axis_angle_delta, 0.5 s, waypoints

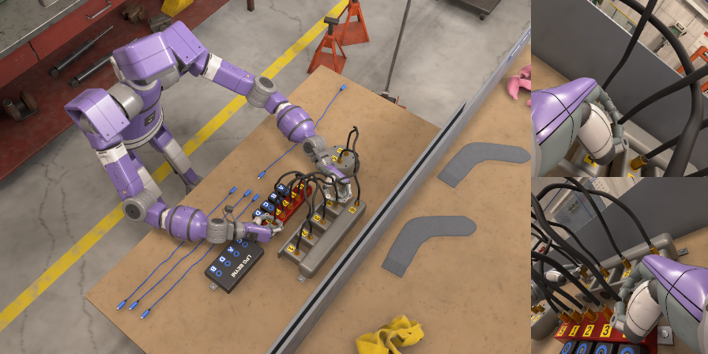R 635 11 65, 1 92 -39, 100 -1 0, 0, tips 18 37 105, 19 55 107, 7 45 62, -10 43 56. L 768 174 96, 44 -81 -39, -86 -51 8, 0, tips 18 -37 106, 19 -56 107, 7 -45 63, -10 -43 56. Base. Camera 1177 -645 1639, -36 41 -84, 77 64 -3

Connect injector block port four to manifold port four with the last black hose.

right position: 0.0 0.0 -0.2; rotation: -0.85 0.50 -0.15 0.2; thumb: 0.4 2.6 -2.0; index: 0.6 -2.6 -2.1; middle: 0.0 -0.1 0.1; ring: 0.0 0.0 0.0
left position: 0.0 0.0 -1.4; rotation: 0.50 -0.69 -0.53 0.8; thumb: 0.4 -2.6 -2.1; index: 0.6 2.5 -2.0; middle: 0.0 0.0 0.0; ring: 0.0 0.0 0.0
base: -0.1 0.0 0.0
